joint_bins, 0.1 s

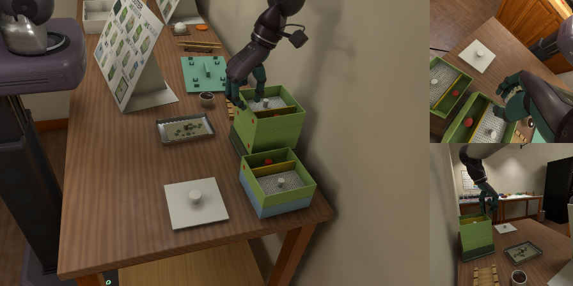R joints -6 61 -55 71 31 85 132, 527 -243 192, 26 -1 -97, -97 -4 -26, 23, tips 15 28 125, 24 66 125, 6 66 125, -10 40 64, -22 40 58. Torso joints 845. Base. Camera 247 -830 625, 24 70 -67, 96 -27 6

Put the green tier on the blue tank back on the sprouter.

139 132 129 121 128 128 123 61 128 128 128 128 128 128 128 128 128 128 128 128 129 127 129 128 128 128 128
